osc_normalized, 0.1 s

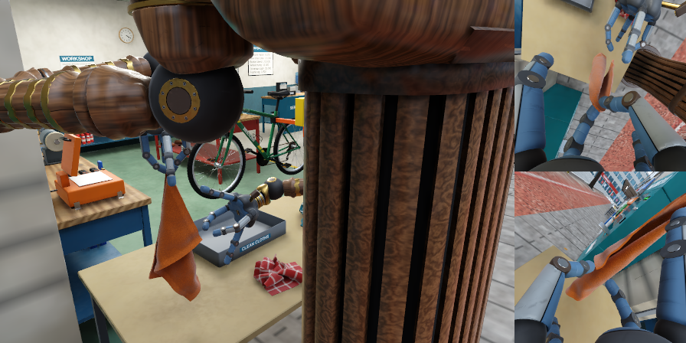R 524 -50 293, 0 97 -24, 100 0 0, 36, tips 0 -28 179, 143 0 160, 0 28 179, -146 0 157. L 553 65 514, 0 0 -100, -40 -92 0, 0, tips 0 10 175, 116 0 177, 2 -10 173, -116 0 177. Base. Camera -329 498 789, 72 -63 -29, -66 -75 -3

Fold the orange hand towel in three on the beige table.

[0.004, 0.049, -0.005, 0.000, 0.000, 0.000, 0.63, 0.000, 0.000, 0.000, 0.000, 0.000, 0.000, 0.000, 0.000, 0.000, 0.000, 0.000, 0.000, 0.001, 0.002, -0.001, 0.000, 0.000, 0.000, 1.00, 0.000, 0.000, 0.000, 0.000, 0.000, 0.000, 0.000, 0.000, 0.000, 0.000, 0.000, 0.000, 0.000, 0.000, 0.000]
